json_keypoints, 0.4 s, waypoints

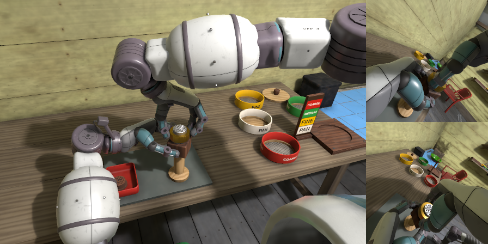R 622 316 189, 0 0 -100, 35 -94 0, 53, tips 22 21 153, 30 93 155, 6 94 154. L 622 321 137, -32 -91 -26, -95 33 1, 52, tips 22 -21 153, 30 -92 155, 5 -93 154. Base. Camera 50 324 622, 82 -3 -58, -2 -100 1
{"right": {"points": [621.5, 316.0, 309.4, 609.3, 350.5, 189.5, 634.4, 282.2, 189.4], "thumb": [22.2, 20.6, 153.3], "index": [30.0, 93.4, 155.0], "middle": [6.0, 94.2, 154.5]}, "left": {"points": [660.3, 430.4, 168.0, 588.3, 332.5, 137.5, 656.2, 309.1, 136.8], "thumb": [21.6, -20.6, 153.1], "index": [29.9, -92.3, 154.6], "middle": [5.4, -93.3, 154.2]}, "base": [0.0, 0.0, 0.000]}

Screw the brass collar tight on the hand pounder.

{"right": {"points": [621.6, 315.8, 310.1, 608.5, 353.8, 190.0, 635.8, 277.6, 190.2], "thumb": [22.2, 15.8, 153.3], "index": [29.9, 99.4, 155.0], "middle": [6.0, 99.0, 154.4]}, "left": {"points": [660.0, 430.5, 169.9, 595.8, 329.8, 138.6, 651.1, 311.6, 137.7], "thumb": [23.4, -52.2, 146.1], "index": [29.3, -70.7, 149.7], "middle": [5.9, -81.6, 151.0]}, "base": [0.2, -0.1, 0.000]}
